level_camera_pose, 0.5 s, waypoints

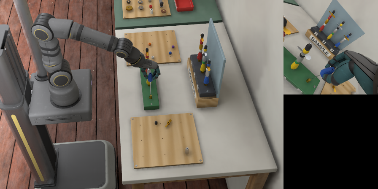R 7 1126 1123, 0 100 3, 100 0 8, 15, tips 12 24 104, 20 51 106, 5 52 106. Base. Camera 1286, -2 74 67, 100 3 0
R502781531500600503600500508015t500500500i500500500m500500500 B500500500

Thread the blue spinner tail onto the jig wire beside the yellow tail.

R502797530497594534600500508000t500503499i499499499m500498499
